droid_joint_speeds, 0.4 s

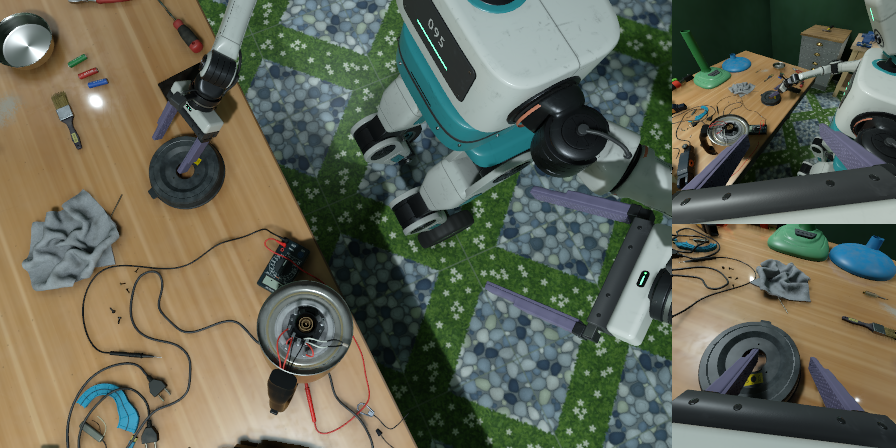R joints 51 40 -73 86 -153 44 49, 651 -204 33, 70 12 -71, 21 -98 3, 92. L joints 83 124 -38 115 -22 93 -31, 221 339 499, 39 -67 -63, -79 -59 13, 128. Torso joints 321. Camera 488 330 1132, -10 -18 -98, -90 44 0

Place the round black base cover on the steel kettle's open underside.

[0.00, 0.00, 0.00, -0.01, 0.00, -0.01, 0.00, 0.59, 0.00, 0.00, 0.00, 0.00, 0.00, 0.00, 0.00, 0.00, 0.000]
